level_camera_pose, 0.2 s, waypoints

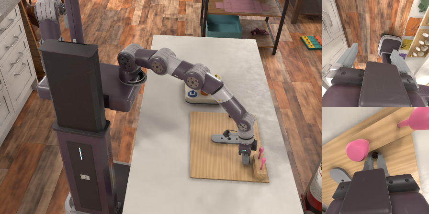R 398 1194 1056, 16 99 -5, -32 0 -95, 15. L -564 931 1821, 0 100 0, 98 0 -22, 94. Base. Camera 1219, 1 64 76, 100 -1 0
R600799514516599495468500405015 L359733705500600500598500478094 B500500500

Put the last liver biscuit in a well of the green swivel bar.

R599797515516599495468500405013
